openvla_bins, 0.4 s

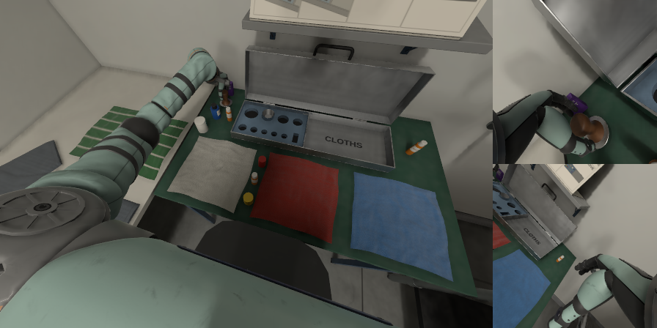R 516 74 185, 4 47 88, 29 -85 44, 81, tips 13 -10 103, 18 89 104, 3 90 105. L -96 -309 710, 4 47 88, -24 86 -45, 54, tips 13 -6 105, 18 -73 105, 4 -73 105. Base. Head 17 54. Camera 542, -4 -47 -88

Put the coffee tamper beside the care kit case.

128 128 128 128 128 128 255 128 128 128 128 128 128 128 128 128 129 128 128 128 128 128 131 128 123 128 128 133 128 128 133 128 128 128 128 128 128
